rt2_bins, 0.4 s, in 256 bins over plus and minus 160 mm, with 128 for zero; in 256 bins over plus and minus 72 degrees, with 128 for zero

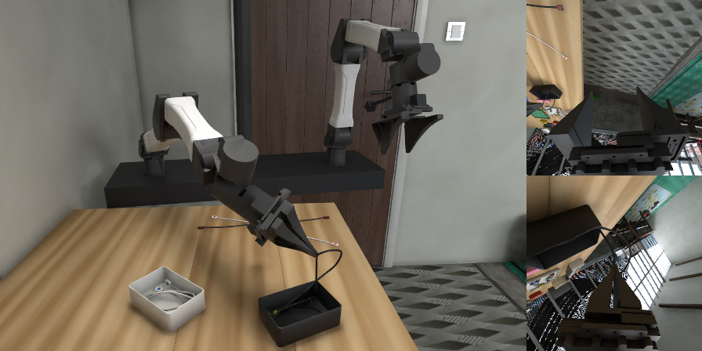R 673 29 910, 58 71 -40, -42 68 60, 1. L 399 320 1002, 37 2 -93, -24 97 -7, 75. Camera 1192 -143 1249, -93 16 -34, 17 99 0

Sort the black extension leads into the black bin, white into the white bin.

0 137 104 122 148 157 111 255 128 128 128 128 128 128 0
